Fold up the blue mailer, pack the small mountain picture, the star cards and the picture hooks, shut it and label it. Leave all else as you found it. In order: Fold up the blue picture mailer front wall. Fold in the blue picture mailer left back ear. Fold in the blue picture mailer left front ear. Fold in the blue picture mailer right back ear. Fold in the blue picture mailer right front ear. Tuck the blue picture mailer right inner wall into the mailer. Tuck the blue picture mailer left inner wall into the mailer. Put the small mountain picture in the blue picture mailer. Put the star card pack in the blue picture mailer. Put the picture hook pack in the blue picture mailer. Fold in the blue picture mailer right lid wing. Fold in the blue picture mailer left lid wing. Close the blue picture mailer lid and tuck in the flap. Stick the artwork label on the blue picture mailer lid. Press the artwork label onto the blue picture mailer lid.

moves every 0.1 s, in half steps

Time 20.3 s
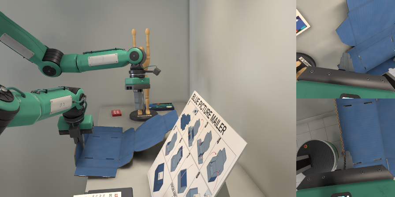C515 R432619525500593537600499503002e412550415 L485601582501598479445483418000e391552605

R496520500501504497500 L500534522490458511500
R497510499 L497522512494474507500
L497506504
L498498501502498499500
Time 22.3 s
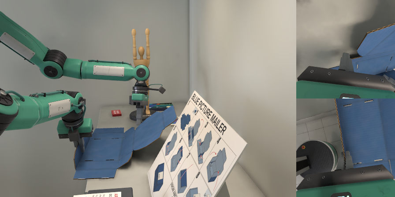C515 R433622525501593537600498502002e410551416 L484618582493596474480473406000e395553596

L450512488502472514500
L440494491501482517500
L435490480502492519500
R504500505 L438492467501498520500
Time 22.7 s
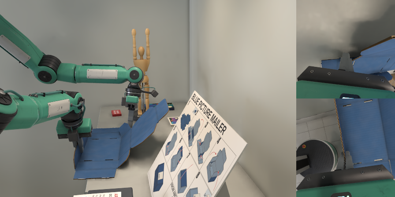C515 R432622525500593537600498503003e411551415 L474619580487596474500474403000e387559598

L452486461500502513500
L463484451
L473488444
L487494440
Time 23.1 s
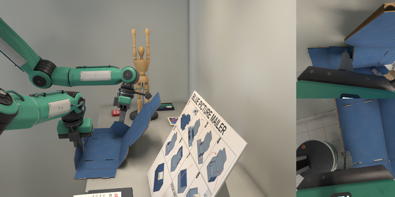C515 R432622525501593537600498503002e411551416 L465617570480595475501475403000e383563595

L501498442
L514502447
L525506459
L532508474
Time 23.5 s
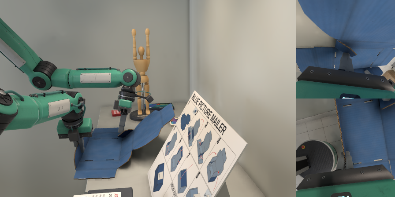C515 R432622525502593537600497502002e411551416 L467618559479594475501474403000e387563589

L524508486
L512502497
L492478502500498496500
L467442505500496487500
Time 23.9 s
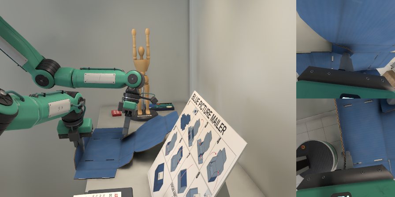C515 R433622525502593537600497502002e410551416 L470617557480595475502474403000e389561587

L444424513500494478500
L428428525500494476500
L418448537499494479500
L411470547499496485500
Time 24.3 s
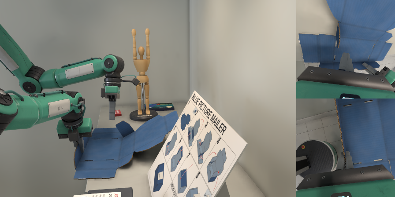C515 R432622525502593537600497502002e410551416 L457603562497597474501474403000e369570598

L409488555
L408498557
L411514555500500500500
L415532549
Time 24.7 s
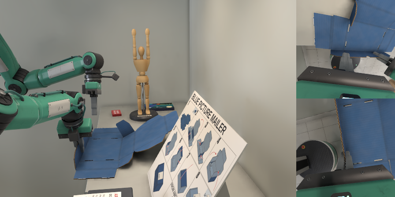C515 R432622525501593537600498502002e411551416 L438603574501597474501474403000e349573609

L434556534
L461578512
L496570502
L529538501
